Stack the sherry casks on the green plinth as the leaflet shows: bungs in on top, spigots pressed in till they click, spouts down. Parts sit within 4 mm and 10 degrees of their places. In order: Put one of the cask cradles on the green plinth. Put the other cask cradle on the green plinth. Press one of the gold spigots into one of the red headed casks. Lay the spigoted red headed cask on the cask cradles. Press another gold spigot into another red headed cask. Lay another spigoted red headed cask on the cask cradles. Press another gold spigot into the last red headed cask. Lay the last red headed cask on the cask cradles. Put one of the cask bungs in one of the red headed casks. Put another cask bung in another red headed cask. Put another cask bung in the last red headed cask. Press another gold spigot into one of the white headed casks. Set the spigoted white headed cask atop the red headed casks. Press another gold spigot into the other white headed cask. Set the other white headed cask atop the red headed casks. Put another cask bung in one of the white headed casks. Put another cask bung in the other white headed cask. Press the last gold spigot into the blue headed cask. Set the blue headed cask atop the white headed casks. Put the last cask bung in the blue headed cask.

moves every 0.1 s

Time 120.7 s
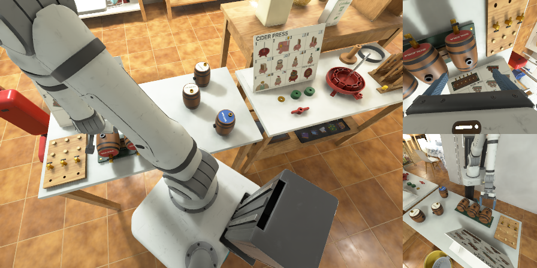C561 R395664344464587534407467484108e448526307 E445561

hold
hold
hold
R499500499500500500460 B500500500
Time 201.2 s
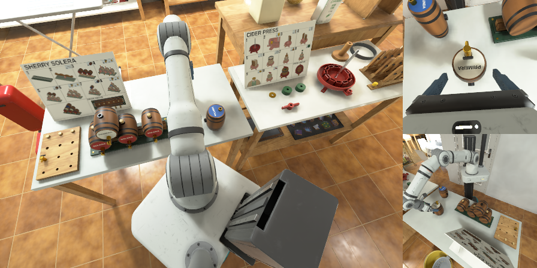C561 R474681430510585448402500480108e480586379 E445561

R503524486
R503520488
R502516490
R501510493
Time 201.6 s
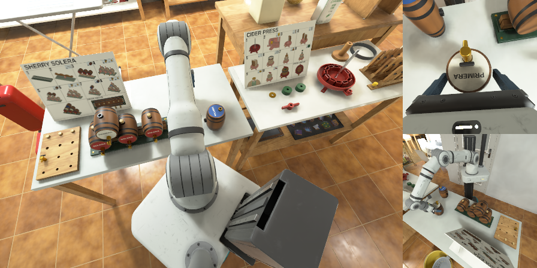C561 R475690425510585448402500480108e480586379 E445561

R501506495
hold
hold
R500500500
R500500500500500500460
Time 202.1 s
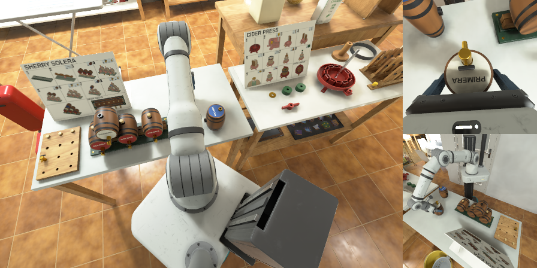C561 R475691424510585448402500481108e480586379 E445561

R500500500500500500460
R500500500500500500460
R500500500500500500460
R500500500500500500490
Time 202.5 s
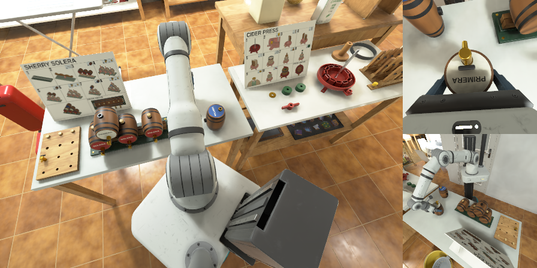C561 R475691424510585448402500480098e480586379 E445561

R500500500500500500490
R500500500500500500490
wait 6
R500498500
R500494500
R500484500
R500474500
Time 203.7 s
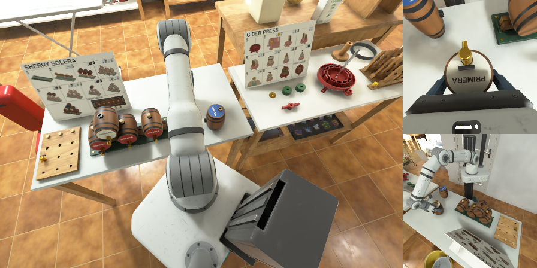C561 R475688424510585448402500480098e480584379 E445561

R500467500
R500466500
R500473500
R500482499
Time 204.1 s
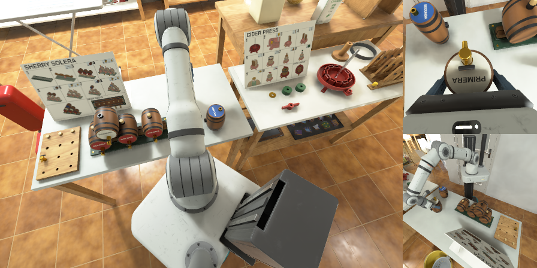C561 R475676424510585448402500480098e480576376 E445561

R500491500
hold
hold
hold
B497500502
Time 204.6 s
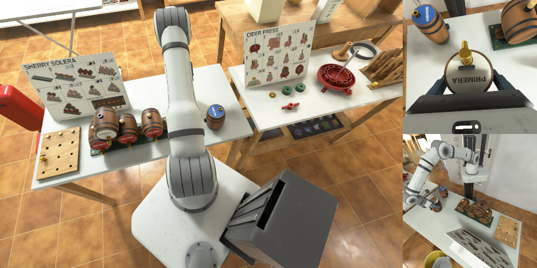C561 R475675424510585448402500480098e480575376 E445561

B488500509
B476500520
R502497498 B463499533
R501497498 B454499543
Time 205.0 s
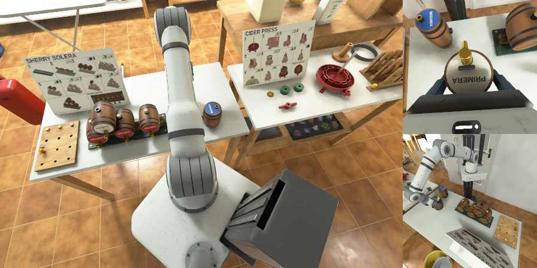C561 R475675424510585448402500480098e479575377 E445561

B448499550
B447499556
R499499500 B450499559
B457500556
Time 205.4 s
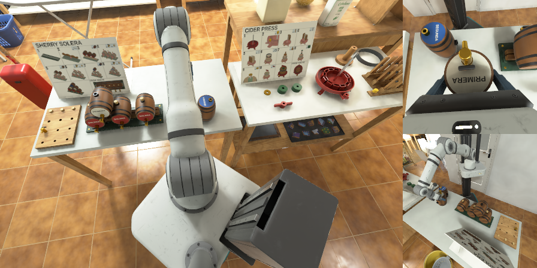C561 R475675424510585448402500480098e480575376 E445561

B466500550
B479500541
R500499501
R499499501
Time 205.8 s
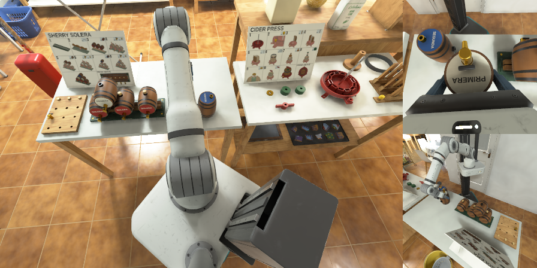C561 R475675424510585449402500480098e481575376 E445561

hold
R503498500499500500500
hold
hold
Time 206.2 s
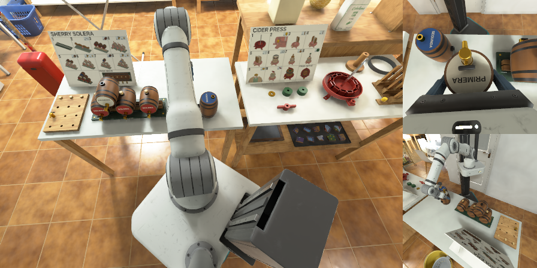C561 R475675424510585448402500480098e480576376 E445561

hold
R496494499501500502500 B500500500
R491489498503500504500
R480479497508500508500
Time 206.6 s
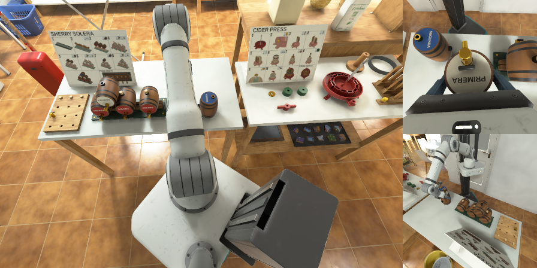C561 R474673423508586449402498480098e480573375 E445561

R469472495512500511500
R457464494517501515500
R449461493520502517500
R444462494522503518500
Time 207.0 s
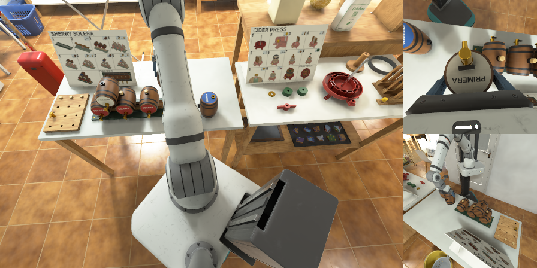C561 R455659421487596474404481479098e478553363 E445561

R441465494523503517500
R440471493524505516500
R440477490525507515500
R444486485524509512500
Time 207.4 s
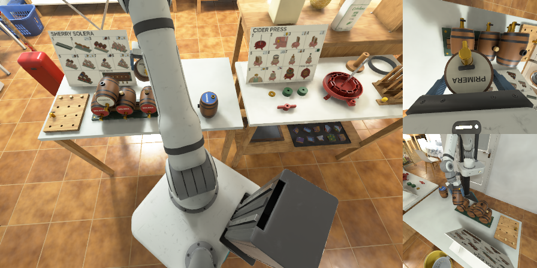C561 R431649418466594509408469478098e474536346 E445561

R451494481523510508500
R462504477521510503500
R472510474519510499500
R481516470517510493500
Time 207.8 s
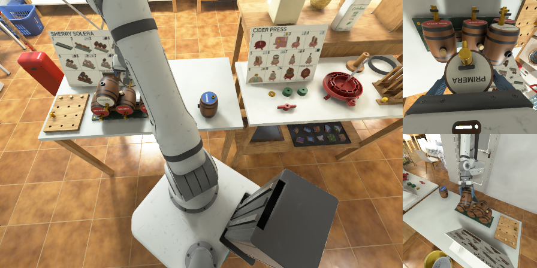C561 R417650411466586537406471482098e467529334 E445561

R488519464517510488500
R494516463516509486500
R501511465514508485500
R504505475510505488500
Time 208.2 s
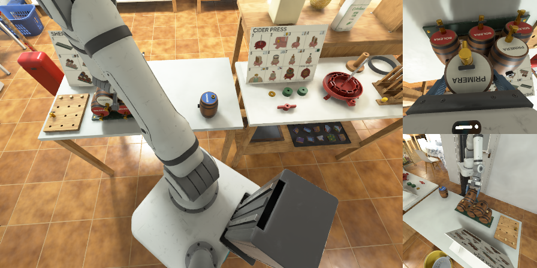C561 R415657395491579561400495492098e455530326 E445561

R503502484506503492500
R501499493504501497500
R501499497502500499500
hold
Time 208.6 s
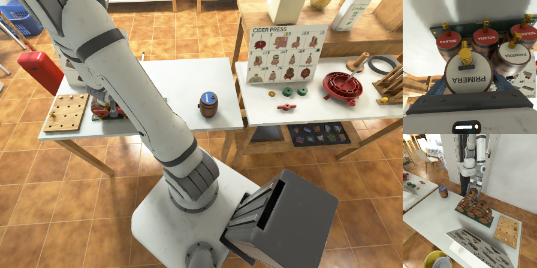C561 R416658392496577564400500493098e451531324 E445561

hold
hold
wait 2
R500500503503500500500
R501503506505501500500
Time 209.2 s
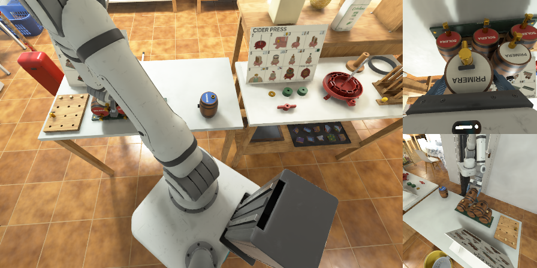C561 R415658393496576565400500493098e450531324 E445561

R502508514511501499500
R502512520516501500500
R498516523518500501500
R495517520517499503500
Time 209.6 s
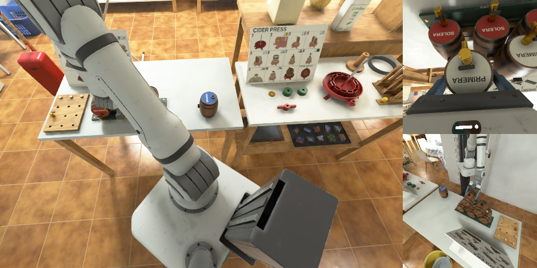C561 R416663400497563578400501495098e443539330 E445561

R496516513513499503500
R498514507508499502500
R500512503
R500510501
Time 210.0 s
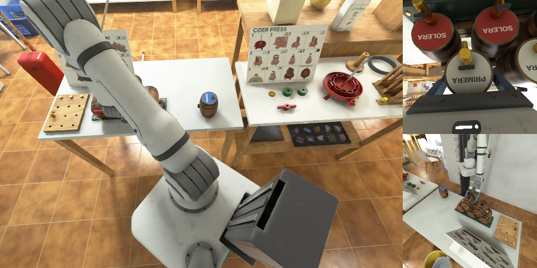C561 R415670404494553585400499493098e437549336 E445561

R500506500
R500502499
hold
hold
hold
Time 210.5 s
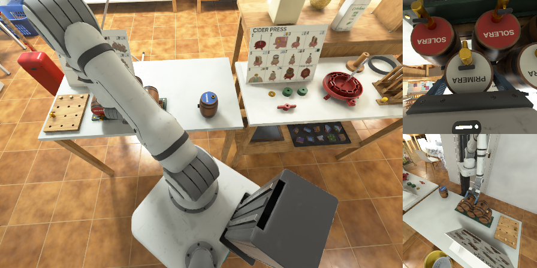C561 R415671404494552585400499494098e436550337 E445561

R500501500500500500510
hold
hold
hold
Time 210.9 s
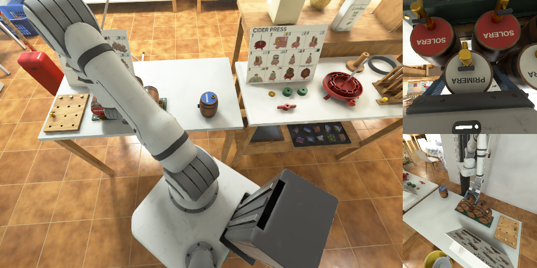C561 R415672404494552585400499494108e436551337 E445561

hold
hold
R501498497
R501496493
R501491485
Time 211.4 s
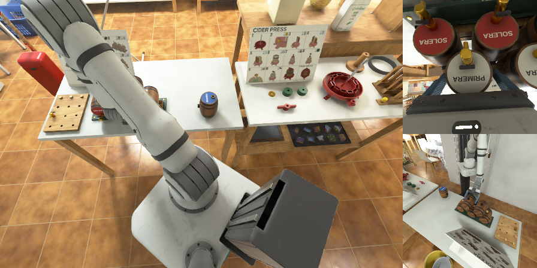C561 R415671402494552585400499494108e436550336 E445561

R501485478
R501477471
R502471467
R503468470
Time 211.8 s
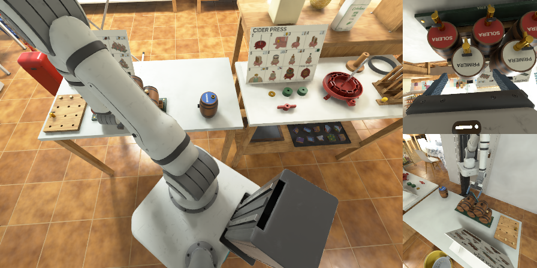C561 R415661390494552585400499493108e437541327 E445561

R503469478
R502475488
R501484495
R500492499
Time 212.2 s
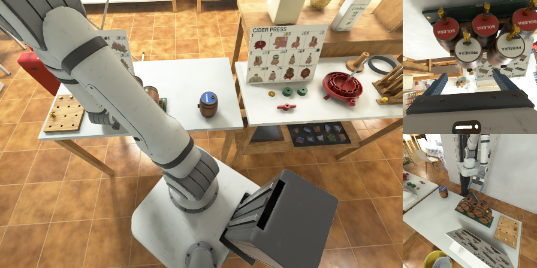C561 R416652386494552585400499493108e443533319 E445561

hold
hold
hold
B501500502
B502500511
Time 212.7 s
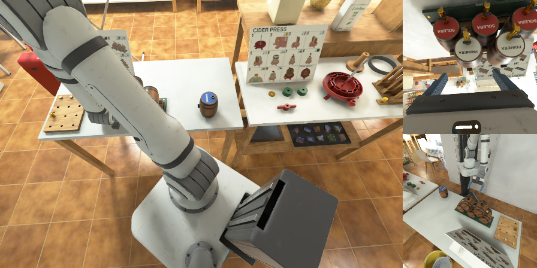C561 R416652386494552585400499494108e443532319 E445561

B504500524
R499500500 B507500542
B510501559
R498500499 B512502575
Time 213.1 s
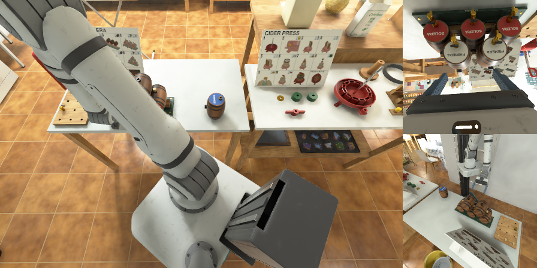C561 R416652386494552585400499494108e445532319 E445561

B514503587
B515504595
R499500499 B516506601
B516507604
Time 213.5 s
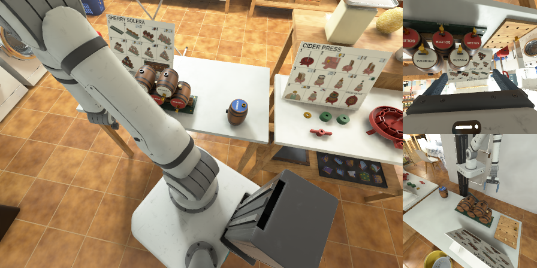C561 R416652385494552585400500494108e444532318 E445561

R501499499500499500500 B518510603
B519513592
B514510583
R505499502 B512512575
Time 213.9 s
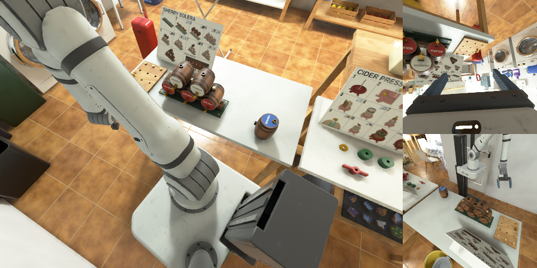C561 R415652385494552585400499493108e444532319 E445561

B510517554
B506518544
R502500501500501500500 B502518538
B501520526
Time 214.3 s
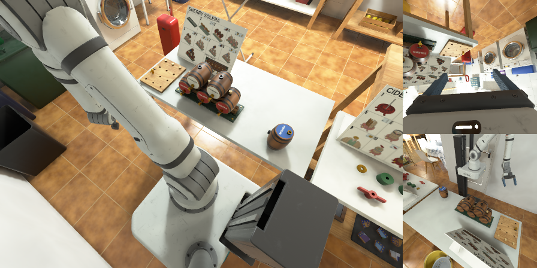C561 R415652385494552585400499493108e443532318 E445561

B500522515
B502522509
B508522503
B516522492
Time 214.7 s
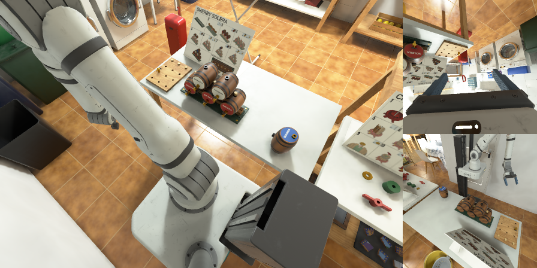C561 R415651386494552585400499494108e444532319 E445561

R498501501 B524521479
B532520469
B538519462
R500500500 B543518454
